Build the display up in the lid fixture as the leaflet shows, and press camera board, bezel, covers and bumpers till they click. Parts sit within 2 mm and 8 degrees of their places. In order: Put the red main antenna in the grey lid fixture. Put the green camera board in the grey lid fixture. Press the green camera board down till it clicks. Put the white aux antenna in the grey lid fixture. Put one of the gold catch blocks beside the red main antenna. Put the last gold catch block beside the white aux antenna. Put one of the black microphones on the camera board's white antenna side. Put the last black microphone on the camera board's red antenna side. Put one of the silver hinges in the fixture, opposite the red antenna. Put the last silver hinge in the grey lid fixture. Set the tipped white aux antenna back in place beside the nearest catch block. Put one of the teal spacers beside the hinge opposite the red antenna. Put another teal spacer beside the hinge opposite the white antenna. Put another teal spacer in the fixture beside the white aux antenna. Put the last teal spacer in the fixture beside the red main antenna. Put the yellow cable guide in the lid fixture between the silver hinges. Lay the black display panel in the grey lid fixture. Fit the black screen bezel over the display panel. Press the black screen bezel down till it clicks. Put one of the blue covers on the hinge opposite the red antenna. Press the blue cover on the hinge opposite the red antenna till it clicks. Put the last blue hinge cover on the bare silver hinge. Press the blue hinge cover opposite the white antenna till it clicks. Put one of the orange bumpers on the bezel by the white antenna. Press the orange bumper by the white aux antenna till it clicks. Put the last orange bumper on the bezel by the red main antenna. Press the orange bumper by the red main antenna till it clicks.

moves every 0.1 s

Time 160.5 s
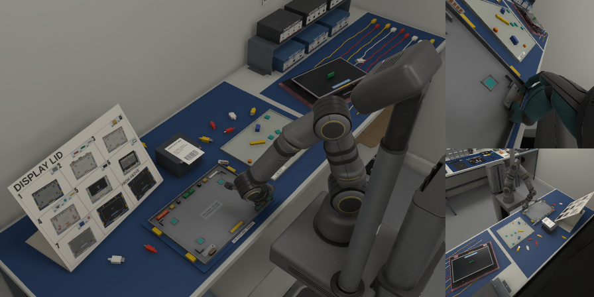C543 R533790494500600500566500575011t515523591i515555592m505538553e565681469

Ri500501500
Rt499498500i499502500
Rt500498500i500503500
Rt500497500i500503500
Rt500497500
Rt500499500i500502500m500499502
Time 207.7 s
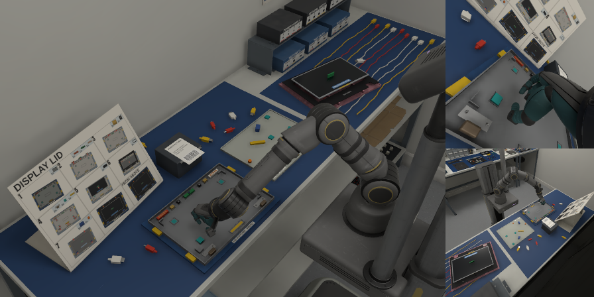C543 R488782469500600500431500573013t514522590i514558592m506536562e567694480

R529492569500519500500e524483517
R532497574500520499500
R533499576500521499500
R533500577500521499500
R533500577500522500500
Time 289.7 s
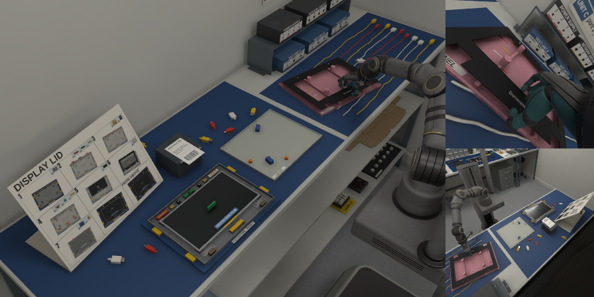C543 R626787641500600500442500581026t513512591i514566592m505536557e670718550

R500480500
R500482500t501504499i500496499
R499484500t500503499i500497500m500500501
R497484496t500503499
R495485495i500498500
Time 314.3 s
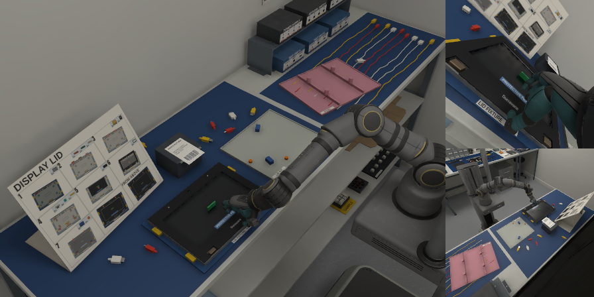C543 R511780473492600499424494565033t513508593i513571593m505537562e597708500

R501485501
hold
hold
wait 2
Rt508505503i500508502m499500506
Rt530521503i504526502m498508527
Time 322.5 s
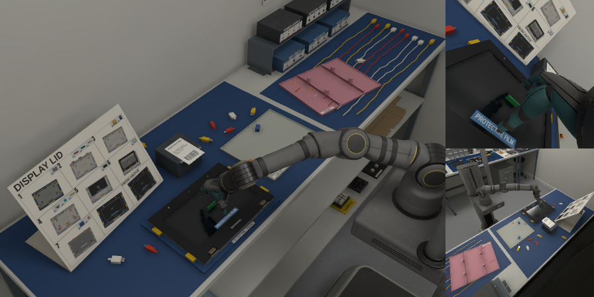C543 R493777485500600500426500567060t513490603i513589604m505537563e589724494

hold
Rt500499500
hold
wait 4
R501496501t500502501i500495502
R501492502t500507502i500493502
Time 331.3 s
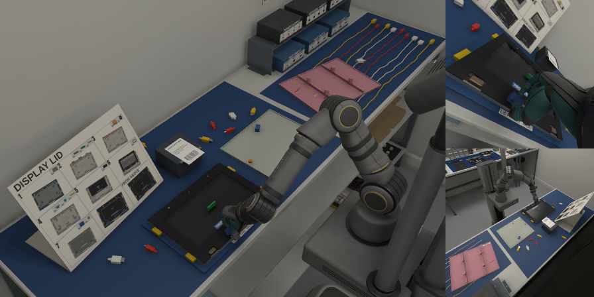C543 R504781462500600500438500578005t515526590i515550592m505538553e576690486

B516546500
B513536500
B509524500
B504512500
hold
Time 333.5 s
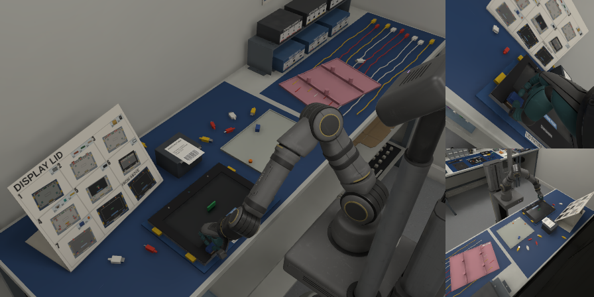C543 R492782449500600500424500565005t515526590i515550592m505538553e562690477

R502503502
R502504501
R501504501
hold
hold
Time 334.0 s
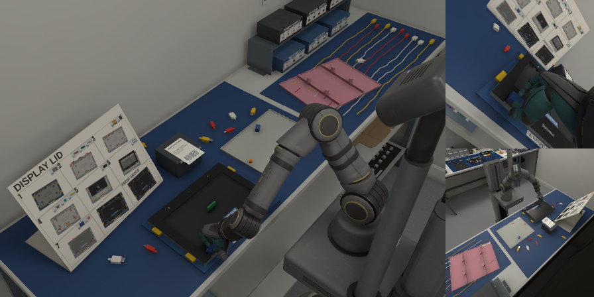C543 R493784449500600500424500565005t515526590i515550592m505538553e561690477

hold
R500502501
R501504501
R501506501
R501507501
hold
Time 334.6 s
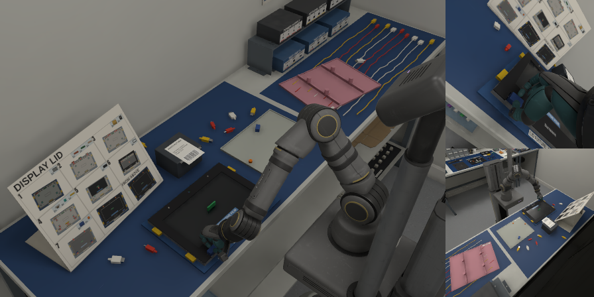C543 R493785449500600500424500565005t515526590i515550592m505538553e560691477

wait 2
Rt501504499i501495498
Rt500501499i500498499
Rt500499500i500501500
Rt500498500i500502500
Rt500497500i500503500
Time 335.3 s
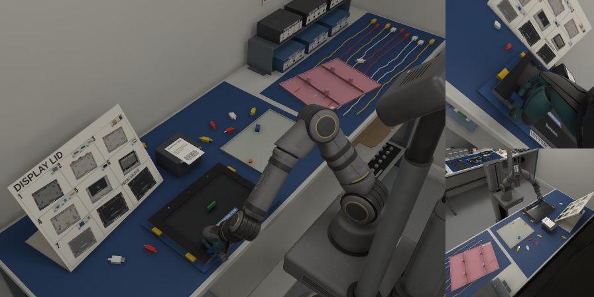C543 R493786449500600500424500565007t514525590i515551592m505538553e560691477

Rt500497500i500503500
Rt500499500i500504500m500500501
Ri499503500m500499505
Rm500500505
Rm500500505
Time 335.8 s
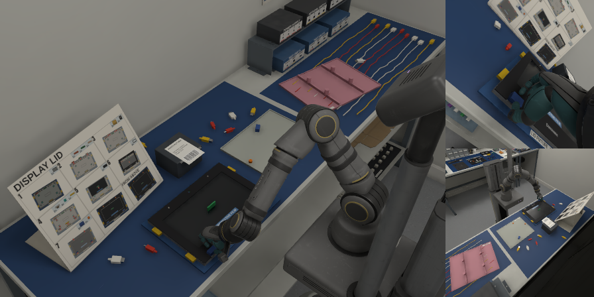C543 R493786449500600500424500565011t514523590i514556592m505537557e560691477

Rm500500505
R500496501
R500493501t500502500i500497500m500499503
R500493501t500505500i500495500
Rm500500501
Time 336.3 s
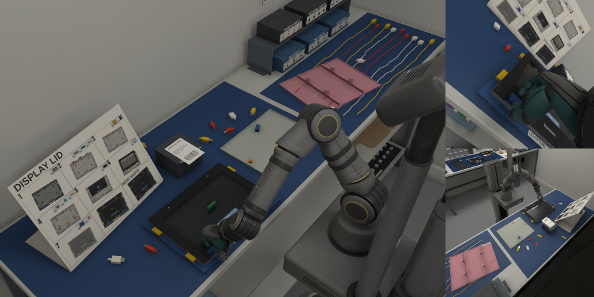C543 R493784449500600500424500565006t514526590i515553592m505536562e561690477

Ri501495500
Ri501495500
Ri501495500
R501499502t500501501i500495500
Rt500503501i500495500
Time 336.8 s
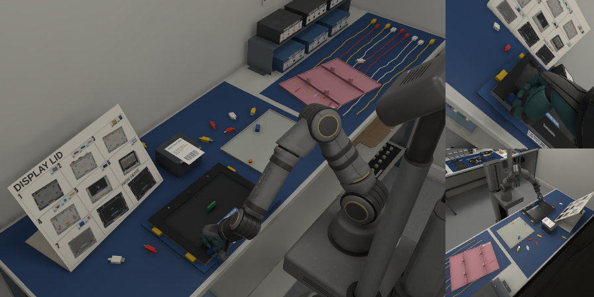C543 R493784449500600500424500565000t514528591i516546592m505537562e561690477

R501500502i500495499
R500503501t500505500
R500507501t500505499
R500511501t500505499i500499500
R501512501t500502500i500499500
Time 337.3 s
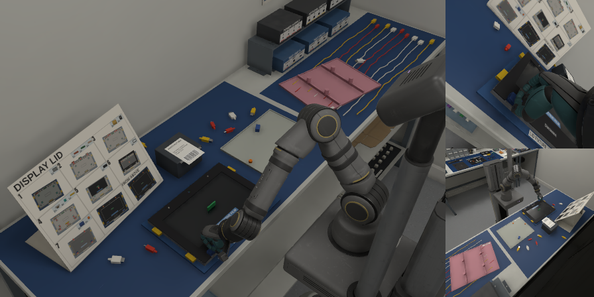C543 R493785449499600500424500565000t514534590i516542591m505537562e560690477

R501513501t500501499i500498499m500500499
R501514501t501503499i501496499m500500497
Rt501504498i501495498
Rm500500497
Rm500500497
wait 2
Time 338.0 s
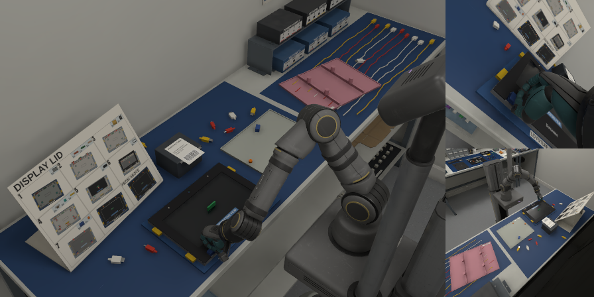C543 R493786449499600500425499566000t515533588i517542588m505537557e560691477

R501508500i500496500m500500499
R501503500t500502501i499501502m500500501
R501499500t500498502i499505503m500500504e500501503
R501495500t501497502i499507503
R501492501t500497502i498508503m500500504
R500489502t500497501i498508502
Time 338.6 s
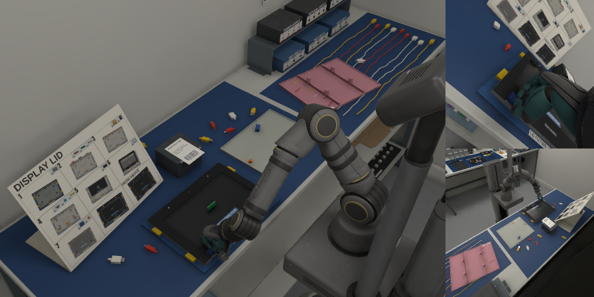C543 R493785449500600500424500565000t515531590i516548591m505537561e561691477

R502488507500501500500t500492501i499508501
R504488514500503500500t499487501i499511499
R509491529500506500500t499487500i499511499
R514494544500510500500t499491500
R518497559500513500500
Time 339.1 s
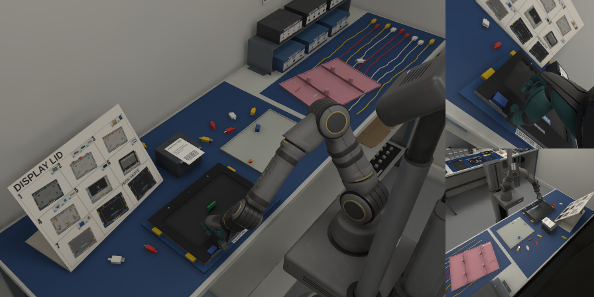C543 R495781457500600500428500570019t514517591i514562591m505536562e567687477

R521499568500515500500i500501500
R523500573500516500500e529489501
R524500575500516500500
R524500575500516500500
R523500575501516499500
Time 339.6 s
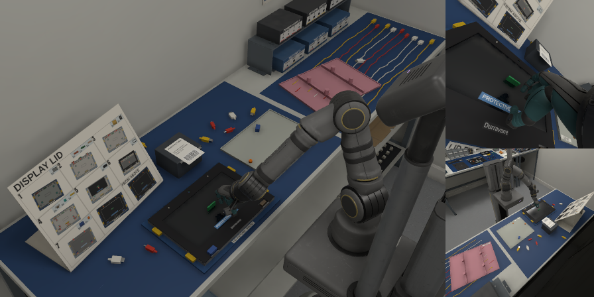C543 R504781486500600499445500584021t513516591i514563591m505537562e579682477

R523500575501516499500
R523500575501516500500
R523499575500516500500e509504516
R523499574500517500500e508506521
R523500574500517500500e507509525
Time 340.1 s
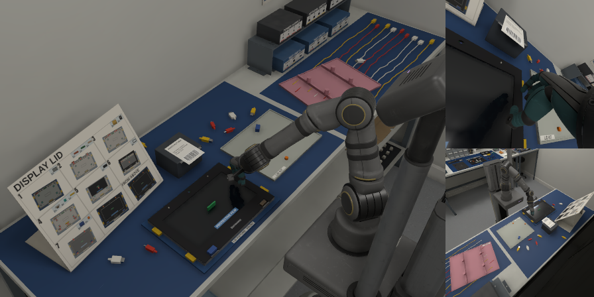C543 R513781517500600499466500594021t513516591i514563591m505537562e583683482

R524500575501516500500e506511527
R524500575501516500500
R524500575501516500500
R523500574500516500500
R523500574500516500500
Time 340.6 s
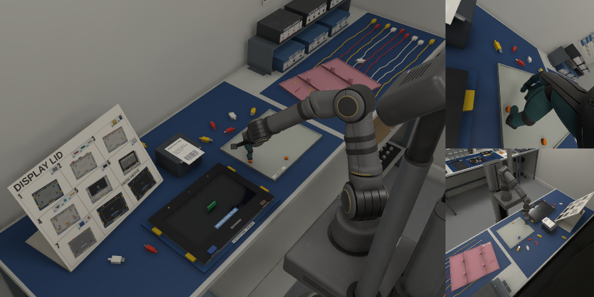C543 R522781548500600500489500599021t513516591i514563591m505537562e585688494

R523500574500516500500
R523500574501516500500e502526533
R522500570501516500500e501529532
R520501565501514500500
R516505551501511500500
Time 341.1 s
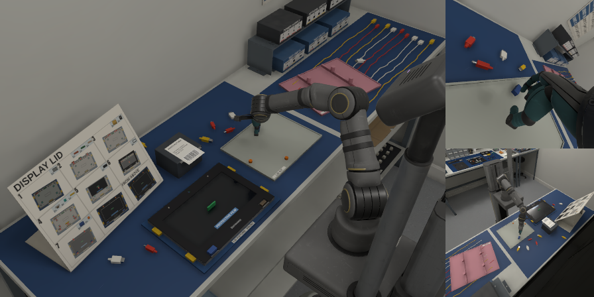C543 R531781578500600499512501599021t513516591i514563591m505537562e586699507

R511509537501508500500
R506510520
R503509509
hold
hold
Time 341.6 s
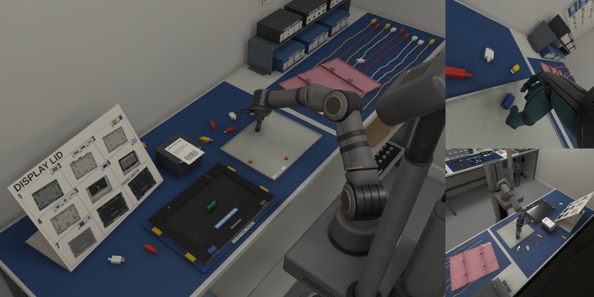C543 R534784587500600500519500598021t513516591i514563591m505537562e584705512

R499501500
hold
hold
hold
R500499500
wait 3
R499504500
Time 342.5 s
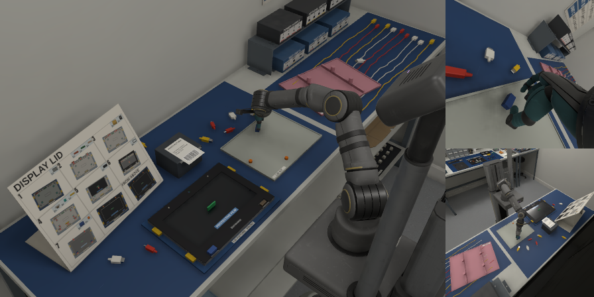C543 R534784587500600500518500598021t513516591i514563591m505537562e584705512

R498508500
R497512500500499500500
R497512500
R498509500
R499505500500499500500
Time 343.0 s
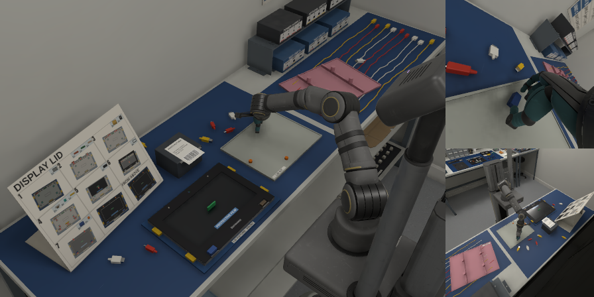C543 R533788587500600500518500598021t513516591i514563591m505537562e583707513

hold
Rt500503500i500497500
Rt500505500i500495500
hold
Rt501503500i501495500
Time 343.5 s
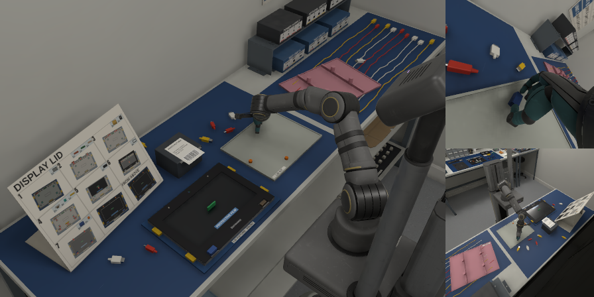C543 R533789587500600500517500599015t513519591i514559591m505537562e583707513

Rt501502500i501495501
Rt500499500i500499500
Rt500500499i500499499
Rt500502499i500498498m500500498
Rt500502499m500500497
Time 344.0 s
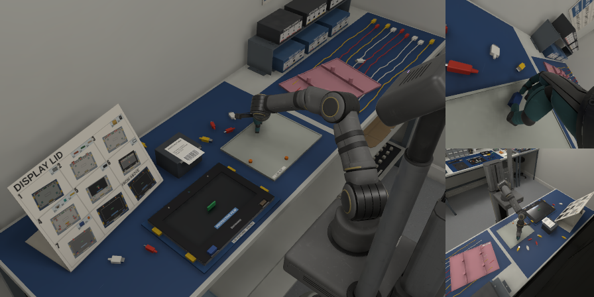C543 R533789587500600500517500599014t514520590i514557591m505537561e583707513

Rt500504499i500496499
Rm500500497
Ri501495499
Rm500500498
Rt500504498i501494498m500500498
hold
Rt500506498i501493498m500500497
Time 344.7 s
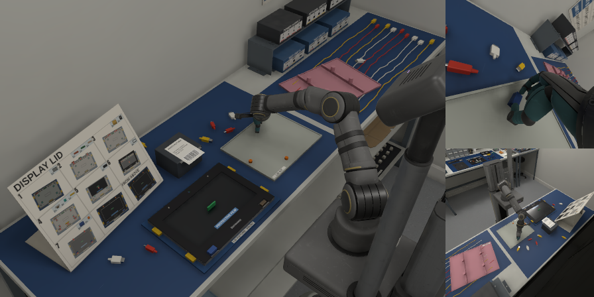C543 R533789587500600500517500599013t514521591i514557591m505537556e583707513

hold
hold
R500497500m500501498
R500493499
R500486495500501500500
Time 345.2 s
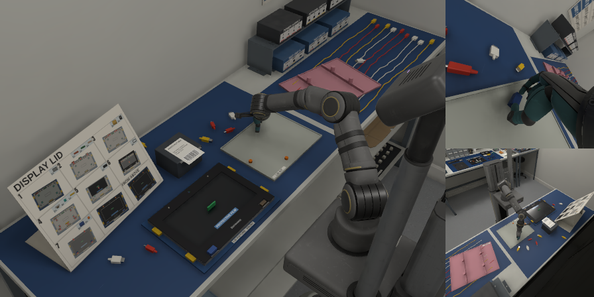C543 R533788587500600500517500599014t514521591i514556592m505538553e583706513

R500481487500502500500
R499480472500505500500
R499483457499507500500e504473478
R499489442499510500500e502471473
R499494432499512500500e500471470
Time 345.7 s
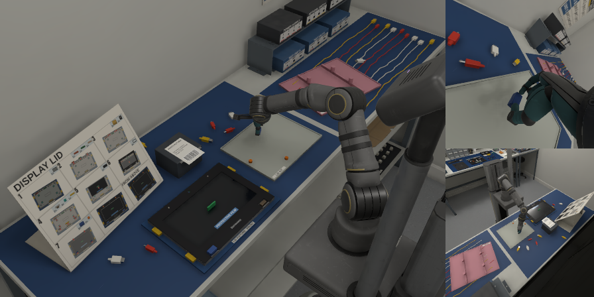C543 R533781572500600500525500597014t514521591i514556592m505538553e584698506

R499498426500513500500e497473468
R499499424500513499500
R499500423500513499500
R499500423499513499500
R499500423499513500500
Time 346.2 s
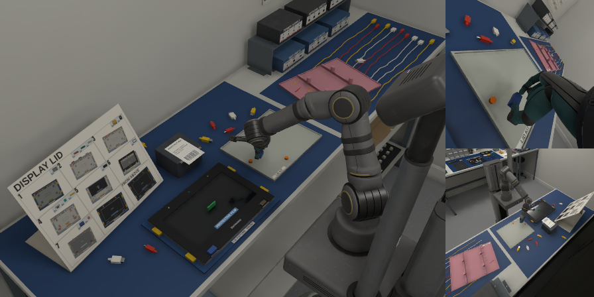C543 R533781541500600501543499590014t514521591i514556592m505538553e582687492

R499500423499513500500
R499500423499513500500
R498500424499513499500e493494481
R499500426499513499500e493496485
R499500430499512500500e492498489
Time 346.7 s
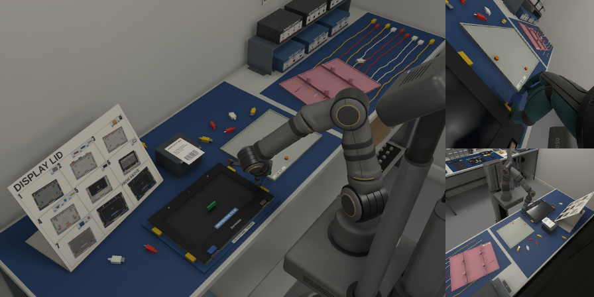C543 R533781509500600501558499581014t514521591i514556592m505538553e580683482

R499501440499510500500
R499501454499508500500
R499503471
R499503485
R499503495499501500500
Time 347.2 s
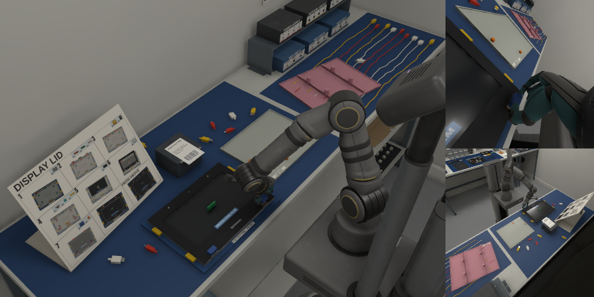C543 R533782494500600500565500576014t514521591i514556592m505538553e576683480

R500501499
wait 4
R500500501
R500500502
hold
hold
R500500501
hold
hold
R501503500
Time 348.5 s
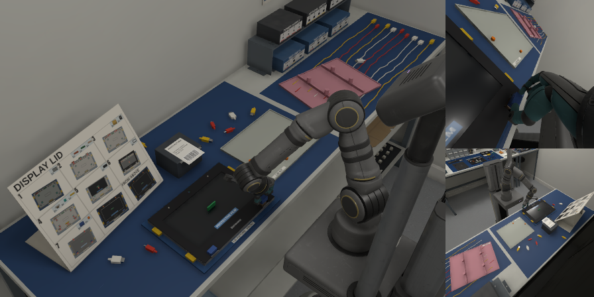C543 R532782494500600500565500576014t514521591i514556592m505538553e576684480

R501505500
R501505500
hold
hold
hold
R500502501
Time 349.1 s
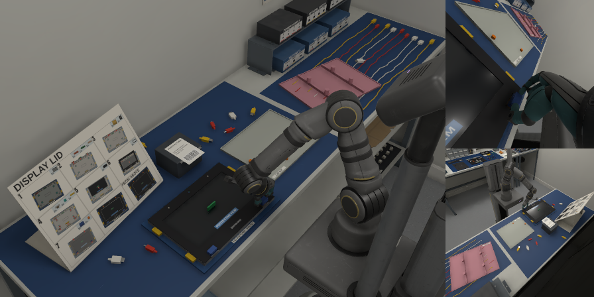C543 R533783494500600500566500576014t514521591i514556592m505538553e575684481

R500505501
R501507501
R501507500
R501505500
Rt501506498i501492497
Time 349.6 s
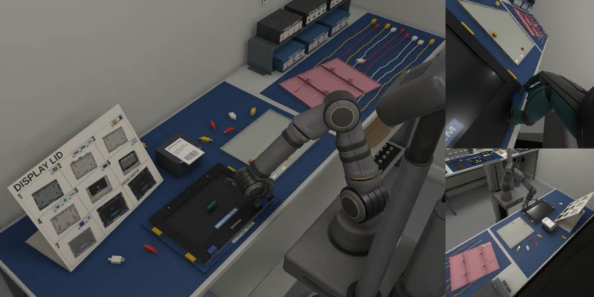C543 R533786494500600500566500576014t514521591i515556592m505538553e574685482

hold
hold
R500500501
hold
hold
hold
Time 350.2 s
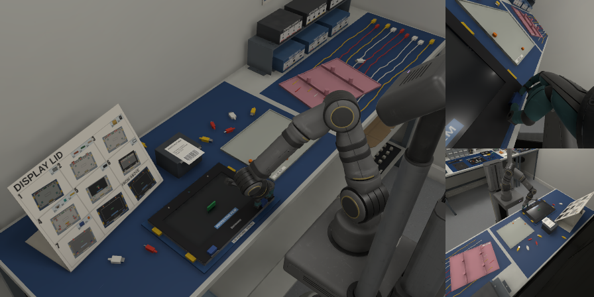C543 R533786494500600500566500576014t515520591i514556592m505538553e574685482

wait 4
Rt500504499i501495498
Rt500501500i500498500
R500501501t500499500i500501500
Rt500498500i500502500
Rt500497500i500503500
Rt500497500i500503500
Ri499503500
